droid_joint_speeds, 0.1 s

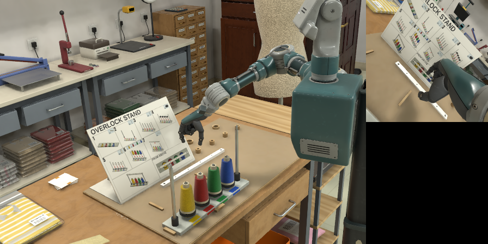R joints 90 52 -105 111 49 -57 73, 562 -138 169, 0 5 -100, 100 5 0, 37, tips 15 11 124, 14 82 125, 6 43 74, -10 40 66, -22 39 60. Torso joints 767. Base. Camera -174 1250 941, 44 -80 -40, -89 -46 -6

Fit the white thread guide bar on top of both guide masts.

[-0.11, -0.07, -0.15, -0.29, -0.27, -0.25, 0.65, 0.62, 0.000, 0.000, 0.000, 0.000, 0.000, 0.000, 0.000, 0.000, 0.000, 0.000, 0.000, 0.000, 0.000, 0.000, 0.000, -0.016, 0.000, 0.000, 0.00]
